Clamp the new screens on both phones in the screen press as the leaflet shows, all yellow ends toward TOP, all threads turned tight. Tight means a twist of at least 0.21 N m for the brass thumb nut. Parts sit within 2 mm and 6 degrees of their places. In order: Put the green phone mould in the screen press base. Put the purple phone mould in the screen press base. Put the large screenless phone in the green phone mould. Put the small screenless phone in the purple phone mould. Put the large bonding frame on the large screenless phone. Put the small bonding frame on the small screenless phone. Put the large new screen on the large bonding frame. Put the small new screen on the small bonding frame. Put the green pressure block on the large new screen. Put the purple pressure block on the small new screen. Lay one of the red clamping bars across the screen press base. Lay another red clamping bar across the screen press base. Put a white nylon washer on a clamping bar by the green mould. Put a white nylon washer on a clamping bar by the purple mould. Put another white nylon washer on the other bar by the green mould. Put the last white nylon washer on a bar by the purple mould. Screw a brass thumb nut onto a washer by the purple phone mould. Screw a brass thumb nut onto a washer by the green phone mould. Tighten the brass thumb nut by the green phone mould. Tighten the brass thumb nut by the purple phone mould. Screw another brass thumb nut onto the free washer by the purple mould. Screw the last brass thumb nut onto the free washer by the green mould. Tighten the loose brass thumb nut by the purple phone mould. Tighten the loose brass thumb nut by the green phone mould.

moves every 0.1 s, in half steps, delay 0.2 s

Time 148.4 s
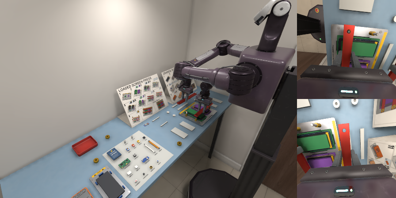C530 R573668535500600500433500574028e638562547 L599671499500600500429500570028e546573458

L502504498
L500502498
hold
hold
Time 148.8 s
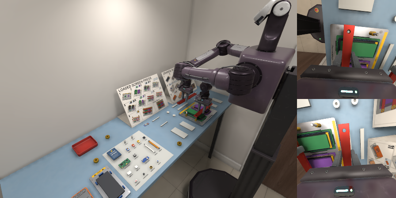C530 R573668535500600500433500574028e638562547 L599673499500600500429500570028e546574458

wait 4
L500504496
L500512496
L500514496
L500512496
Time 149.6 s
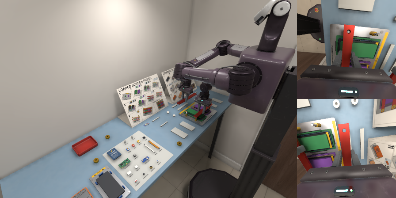C530 R573668535500600500433500574028e638562547 L599674499500600500429500570028e546575458

L500508498
L498502500
L500502500
L502502498
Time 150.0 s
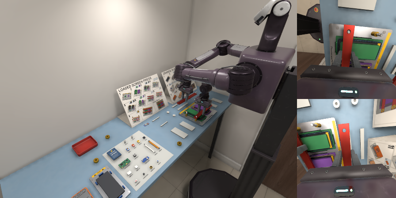C530 R573667535500600500433500574028e638562547 L599676499500600500429500570028e547576458

L502502496
L502502494
L499500494
hold
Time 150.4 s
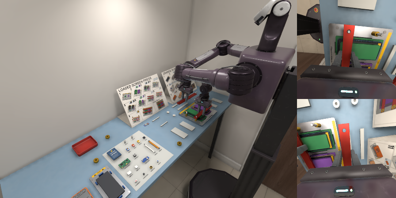C530 R573668535500600500433500574028e638562547 L599677499500600500429500570028e547576458

L498498496
L498500498
L498502498
L500502498500500500510
L500500498500500500507
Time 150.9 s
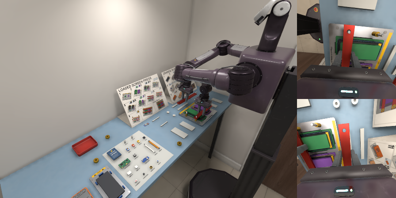C530 R573668535500600500433500574028e638562547 L599677499500600500429500571028e547577458

hold
hold
hold
hold
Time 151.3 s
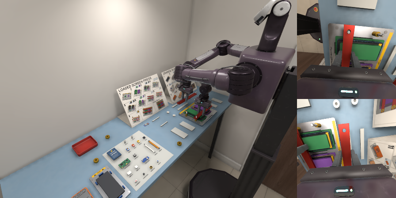C530 R573668535500600500433500574028e638562547 L599678499500600500429500571035e547577458

hold
hold
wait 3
L500488496
L499478494
